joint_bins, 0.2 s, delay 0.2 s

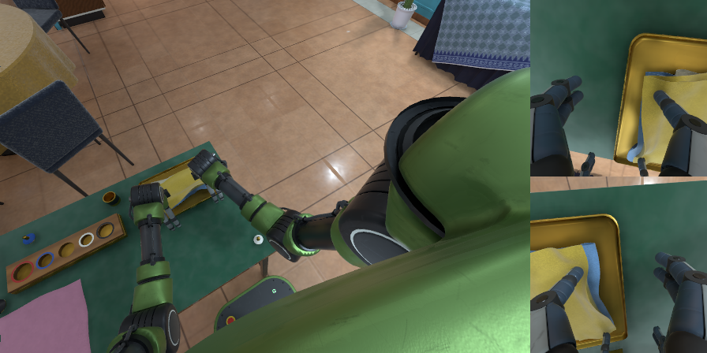R joints -17 13 80 -10 -63 -161, 569 -87 50, -14 0 -99, -99 0 14, 100, tips 0 -59 145, 12 58 147, -12 57 146. L joints -16 11 84 -10 -64 -162, 556 96 50, -14 0 -99, 99 1 -14, 100, tips 0 59 145, 12 -58 147, -12 -58 147. Torso joints 713. Base. Head -32 60. Camera 91 -35 902, 42 -27 -87, -53 -85 0

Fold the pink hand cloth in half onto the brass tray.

128 128 128 128 128 128 202 128 128 128 128 128 128 128 128 128 128 128 128 128 128 128 202 128 128 128 128 128 128 128 128 128 128 128 128 128 128 128
